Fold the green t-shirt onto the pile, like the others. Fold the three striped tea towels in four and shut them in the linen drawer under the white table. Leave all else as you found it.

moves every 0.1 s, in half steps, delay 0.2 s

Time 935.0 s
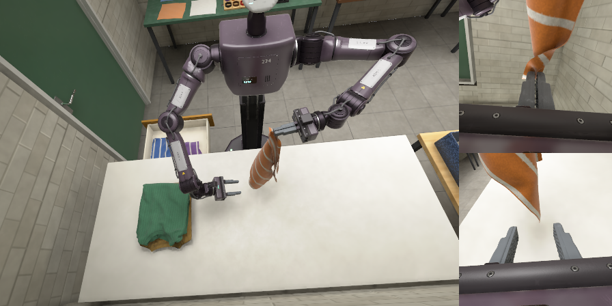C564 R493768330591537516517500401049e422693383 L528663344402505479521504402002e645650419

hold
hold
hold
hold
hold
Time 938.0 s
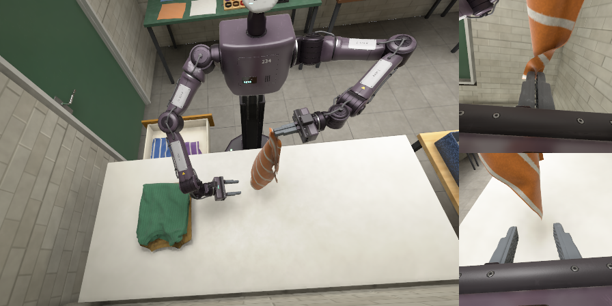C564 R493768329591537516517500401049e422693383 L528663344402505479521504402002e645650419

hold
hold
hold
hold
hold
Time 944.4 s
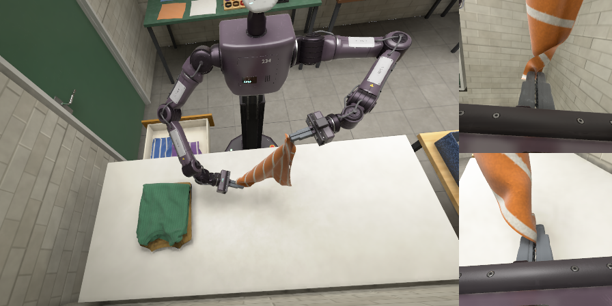C564 R497771331592535483484495401002e412706405 L543671341405510471529504404002e648655430

R469478502477512519500 L528528498503492494500
R467478501478510521500 L528530498503492494500
R469476499480510519500 L527530496502494493500
R469476499480512519500 L528530495502494493500
R469478499478512521500 L528528498502494496500
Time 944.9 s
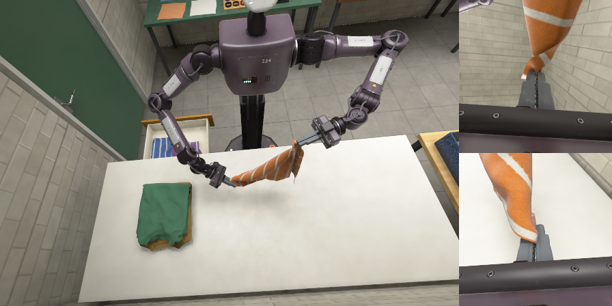C564 R489766331582546467477474406002e402699416 L550678340407515466535504406002e649658435

R467476501478512521500 L528528498502494496500
R467474501478512521500 L528528498502492493500
R467476501478510521500 L528528498502492493500
R467476501478510518500 L528528498503494494500
R467474501480512519500 L527532496503494494500
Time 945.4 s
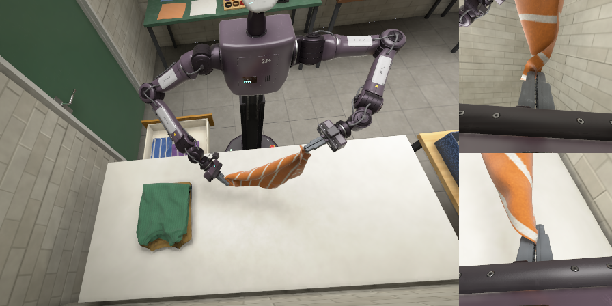C564 R479759331566553447475449418002e394690424 L559688339411521460541503409002e649660439

R472470499485512522500 L526548495503492492500
R477466500492510524500 L524564493504490490500
R479464498495510524500 L521572493507490490500
R479464498495510524500 L521572493506490489500
R479464498495508524500 L523572495506488489500
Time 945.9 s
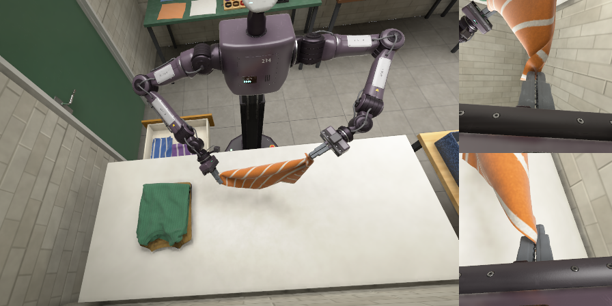C564 R472751330548557434480434428002e390681427 L566702337416529455548504412002e649660441

R477464500495508524500 L523572495506488489500
R477462500495510524500 L523572495506490489500
R477462500495510524500 L523570495507490487500
R480464500495510524500 L523570495507490487500
R480466500495508521500 L520566495507490490500
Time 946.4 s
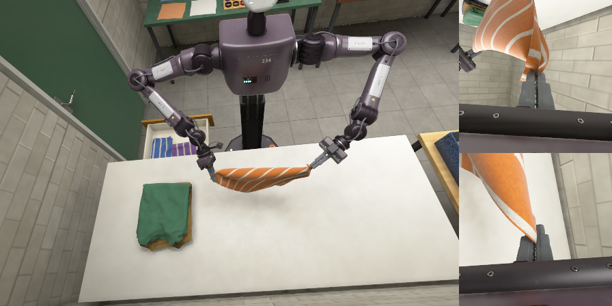C564 R465741329528563428490427432002e388674427 L573722334424541449557503418002e649660437

R487478501498506513500 L514540497
R494492500498502504500 L504510502
hold
R498500504 L498498504
hold
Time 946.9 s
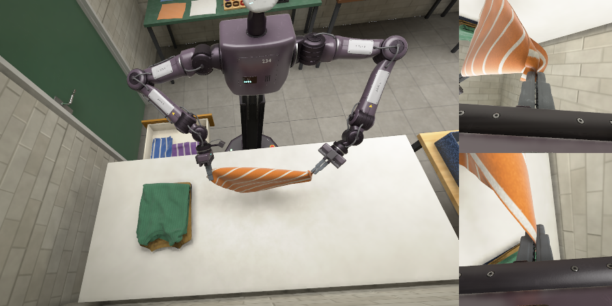C564 R462735329516564425496424435002e388673426 L576734333429547447561503421002e648661432

hold
hold
hold
hold
hold
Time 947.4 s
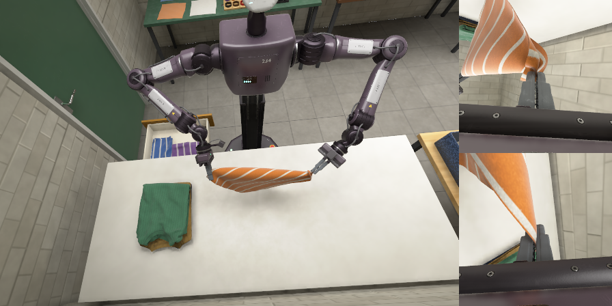C564 R462735329516564425496424435002e388673426 L576734333429547447561503421002e648661432

hold
hold
hold
hold
hold
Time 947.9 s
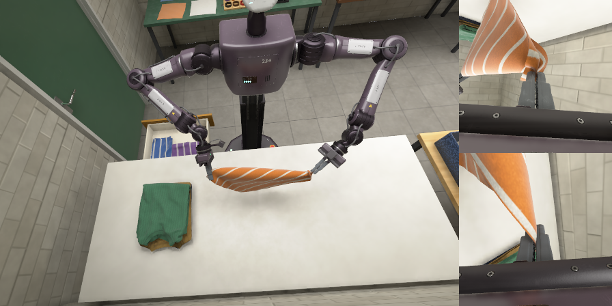C564 R462735329516564425496424435002e388673426 L576734333429547447561503421002e648661432

hold
hold
hold
hold
R500522503505502509500 L500524503500498497500
